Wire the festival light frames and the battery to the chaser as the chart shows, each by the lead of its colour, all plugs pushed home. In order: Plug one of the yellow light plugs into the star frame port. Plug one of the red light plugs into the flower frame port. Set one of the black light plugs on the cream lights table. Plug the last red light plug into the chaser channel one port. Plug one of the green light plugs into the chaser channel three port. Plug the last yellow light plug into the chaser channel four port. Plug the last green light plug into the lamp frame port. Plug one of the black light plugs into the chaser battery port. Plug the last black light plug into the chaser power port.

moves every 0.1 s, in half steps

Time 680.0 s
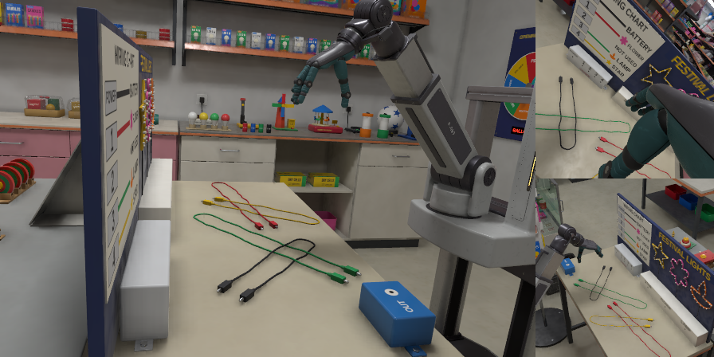C513 R529504483500600500405501470093t515490622i521603619m504605623r487605619l472601598e570469505

R498500501
Rm500499500
Ri498500500m500485501r500493502l500498501
Ri496500500m500461494r500464501l501481507
Ri495500500m501442477r501442485l504457503
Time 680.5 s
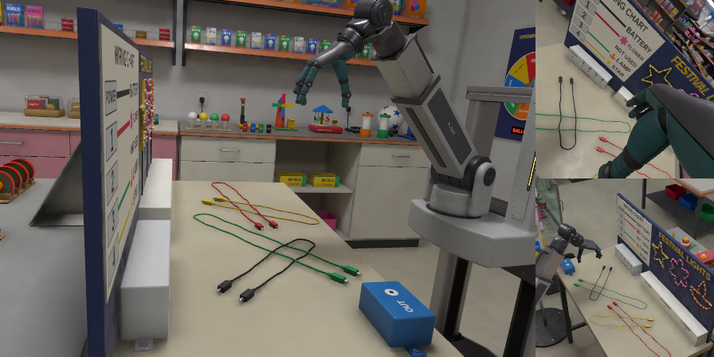C513 R529503483500600500405500470091t515490622i519603619m504588623r487594622l472597601e570469505

Rm502449466r503439464l509440482
Rm502470470r504461462l509451467
Ri499500500r503484472
Rm501497493r501497489l503492483
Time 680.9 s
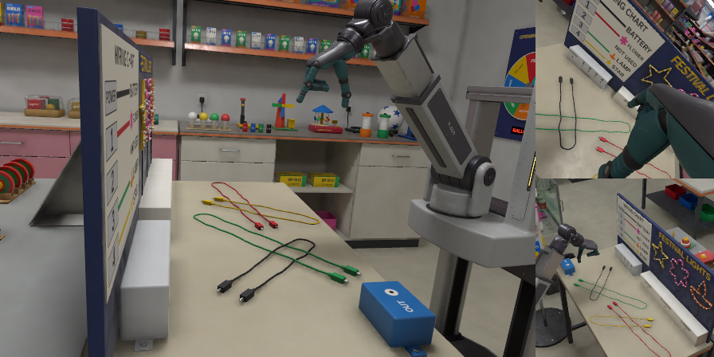C513 R529503483500600500405500470065t515490622i516603619m506537588r491532582l481533574e570469505

Rr500499495
R490508507498508501500t500504500i500497501r500499497
R478520517496520501500t500508500i500494502
R463538529494536502500t500510500i500491503
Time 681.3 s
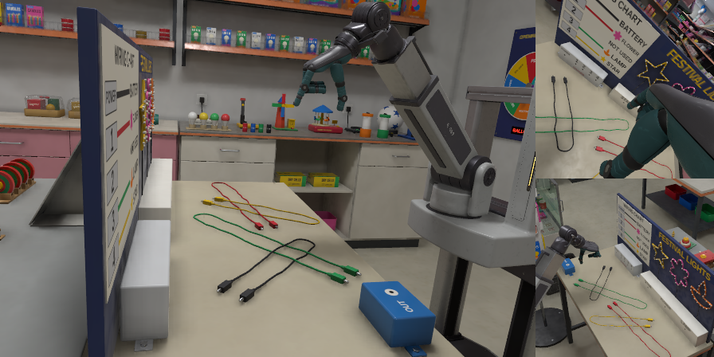C513 R526506485500600498402500479057t515496622i516599620m507537587r491532579l482532571e570471505

R449552539493550504500t500511500i499490503
R441564548491560505500t500511500i499489502
R434572552490568507500t500511500i500489502
R429578558490572509500t500510500i500489501
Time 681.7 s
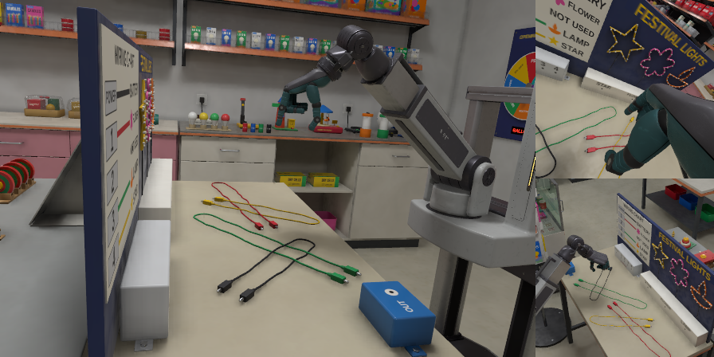C513 R514520495494600493403496525038t515509622i515586623m507537587r491532579l482532571e564483506

R430578559489574512500t500507500i500490501
R431578557489572513500t500506500i500490500
R433578556490572515500t500504500i500489500
R433578556490572517500t500505500i500493500
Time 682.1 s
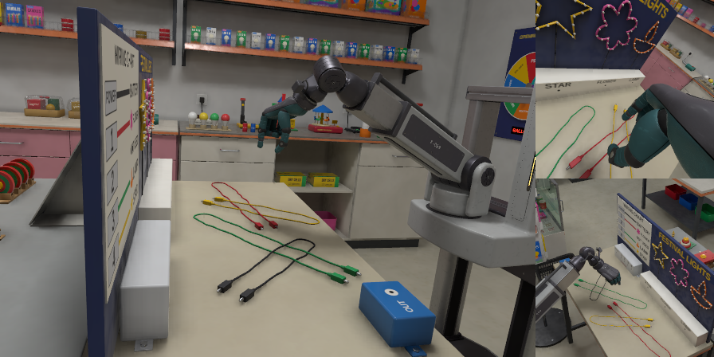C513 R499536507480598491429492570024t515516622i515573623m507537587r491532579l482532571e553498505

R435578556490572517500t500507500i500496500
R437580555491572519500t500508500
R437580555491572521500t500501499i500494499r500500498l501500500
R439578555491570521500t501513496i502482496m500498497r500499496l501500497
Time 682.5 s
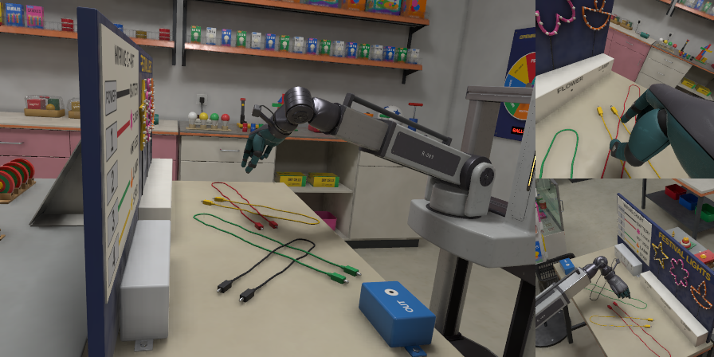C513 R486553519464593498475492596015t515522622i515567623m507537586r491532578l482532570e538514504

R438578553492570523500t500502500i500501500m499500500r500500499l500501500
R441574550494566523500m500500501
R446570544496560522500
R455560538497552519500
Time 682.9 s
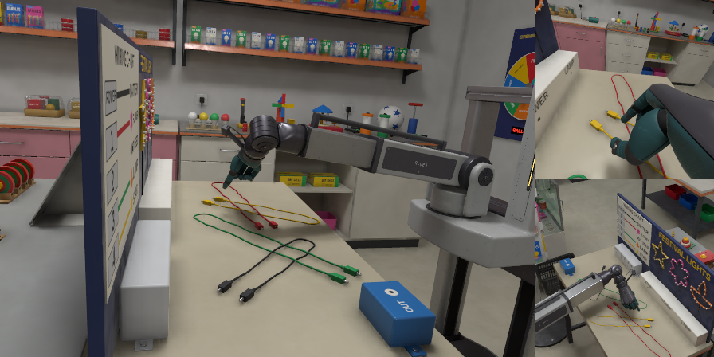C513 R474568529451586514521496598013t515525622i515570623m506536587r491532578l481533570e520528503

R463550531497544518500
R472538525498534513500
R480526518498524509500
R488516510499512504500
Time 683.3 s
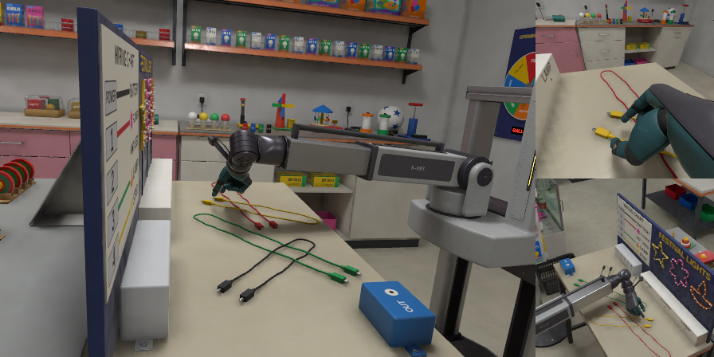C513 R468575534448582525543500590013t515525622i515570623m507536587r491532578l481533570e509537504

R495506504501504502500
hold
hold
R489510505500502500500t500502500i500498500
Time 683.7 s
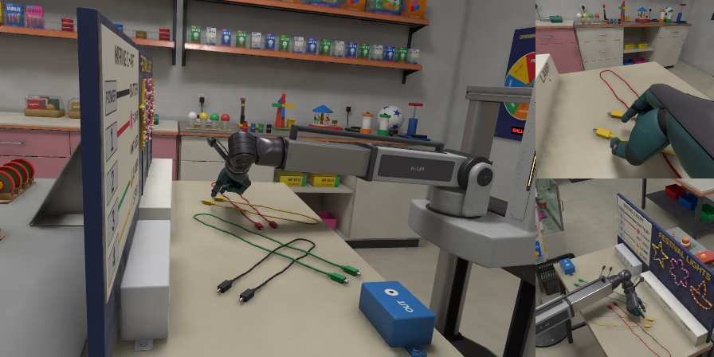C513 R468575534448582525544500590013t515525622i515570623m507536587r491532578l481533570e508538504

R479522512t500506498i500494499m500500499l501500500
R471532516t500502500i500498500m499500500l501500501
R473534516499502498500t500506499i500494499m500500499r500499499l501500500
R480530512t501511497i502489498m500498496r500499496l501499497
